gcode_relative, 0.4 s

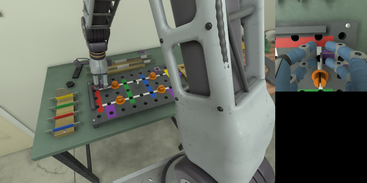R 772 176 35, 0 14 -99, 100 -2 0, 15, tips 19 -16 147, 18 15 147, -18 16 147, -18 -16 147. Camera 300 163 461, 64 -23 -73, -34 -94 0

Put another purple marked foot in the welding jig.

G91 G1 X14.4 Y-16.8 Z31.8 A-0.5 B-1.4 C3.5 S17.2
M100 (index) 0.0 1.3 -0.3
